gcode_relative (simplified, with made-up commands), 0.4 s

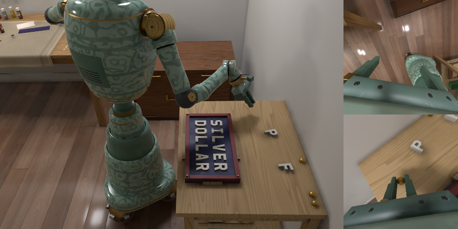R 267 -597 80, 4 -61 -79, -100 -6 -1, 21. L 349 383 73, 0 0 -100, 0 -100 0, 110. Base. Camera -925 -943 1055, 62 43 -65, 53 -84 -5

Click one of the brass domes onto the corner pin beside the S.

T1 G91 G1 X-54.0 Y71.2 Z6.1 A0.0 B0.0 C-13.6 S0.0
